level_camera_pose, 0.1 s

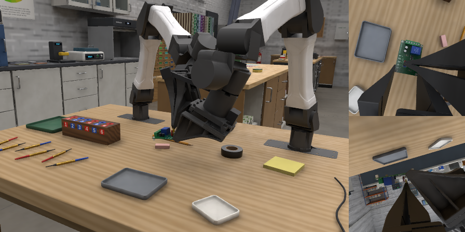R 5 178 651, -38 45 -81, 88 -9 -46, 0. L 20 197 641, -37 91 21, 43 -3 90, 49. Camera 293, 1 24 97, 100 -2 0
R501544413462545419588491454000 L505549410463591521543497590049

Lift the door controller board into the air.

R501544412463544418588490454000 L505549410463591521543497590039
